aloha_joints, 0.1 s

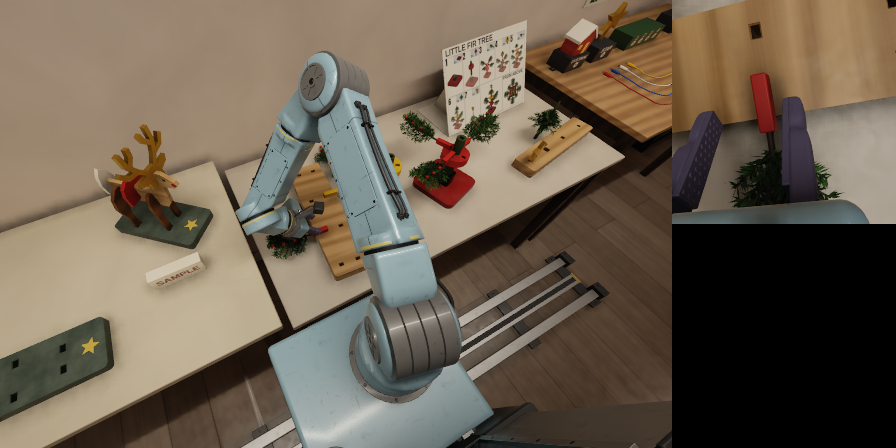R joints 13 64 40 123 -110 93 -21, 434 -8 90, -6 -69 -72, -100 8 0, 44. Torso joints 533. Base. Camera 3 153 808, 49 -25 -83, -46 -89 0
[0.235, 1.120, 0.692, 2.152, -1.927, 1.631, -0.360, 0.61, 0.533, 0.000, 0.000, 0.000]

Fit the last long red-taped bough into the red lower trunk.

[0.229, 1.128, 0.696, 2.143, -1.924, 1.630, -0.356, 0.61, 0.533, 0.000, 0.000, 0.000]
